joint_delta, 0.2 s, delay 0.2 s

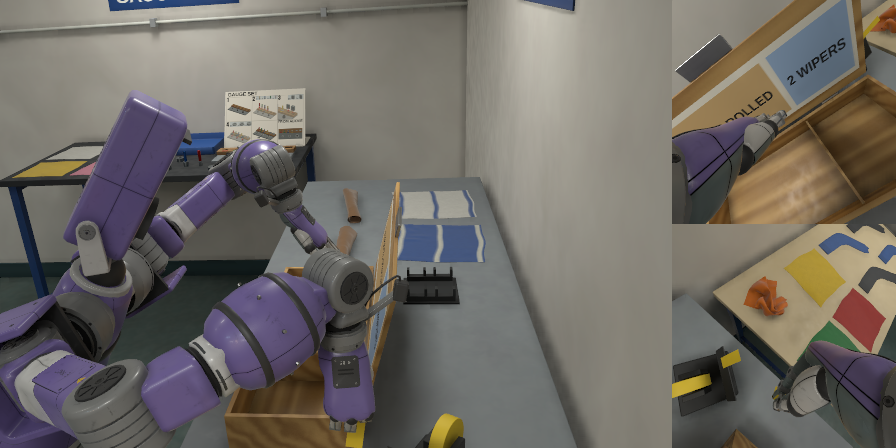R joints 141 45 -91 85 -80 106 -56, 544 -207 1062, -6 56 -83, 10 -82 -56, 0, tips 16 41 125, 21 51 126, 4 45 125, -13 47 122. L joints 152 61 -90 122 102 -97 62, 405 198 1083, -34 1 -94, -94 -1 34, 30, tips 55 -104 75, 27 -143 97, 4 -154 102, -17 -145 98. Torso joints 363. Base. Camera 607 -917 1628, -10 93 -37, 99 8 -6

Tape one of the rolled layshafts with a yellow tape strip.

R507513514570483509384500t503533483i498480490m501492495r500500500 L500500500500500500500501i500500500r500500500 B500500500
